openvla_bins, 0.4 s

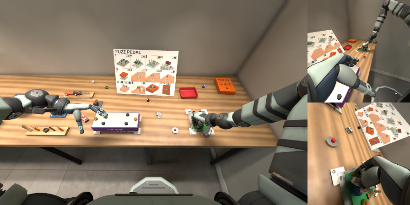R 243 126 684, 0 62 79, -50 -68 54, 8, tips 13 26 104, 13 56 105, 6 37 62, -8 35 55. L -239 84 468, 51 84 17, -74 53 -41, 81, tips 13 10 103, 18 -89 104, 3 -89 105, -11 -90 102. Base. Head 0 52. Camera 645, 0 -62 -78

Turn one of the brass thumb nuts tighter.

128 126 125 128 128 128 35 127 128 128 128 128 128 128 128 128 128 127 129 128 128 128 128 128 128 255 128 128 128 128 128 128 128 128 128 128 128 128 128 128 128 128 128
